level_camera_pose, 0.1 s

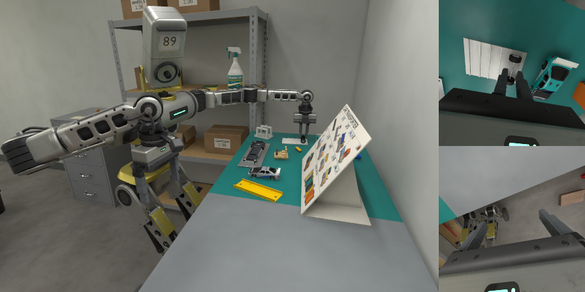R -165 325 559, 0 100 0, -46 0 -89, 110. L 432 452 1263, 0 100 0, 97 0 -26, 18. Base. Camera 1294, -2 37 93, 100 4 0
R459581390500600500454500411110 L608613566500600500597500474018 B500500500

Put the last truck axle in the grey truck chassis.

L608617566500600500597500474018
